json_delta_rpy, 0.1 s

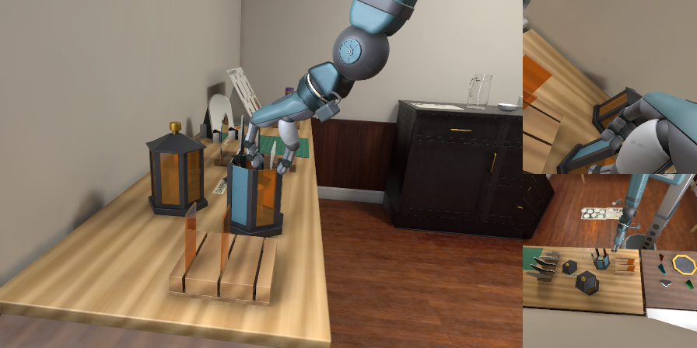R 11 625 934, 13 16 -98, -26 96 12, 32, tips 15 23 124, 21 70 125, 4 70 125. Base. Camera -460 245 1123, 72 61 -33, 66 -75 5

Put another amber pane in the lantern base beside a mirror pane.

{"arm": {"position": {"x": -4.8, "y": -4.1, "z": -0.4}, "rotation": {"roll": -0.2, "pitch": -2.1, "yaw": 3.3}}}
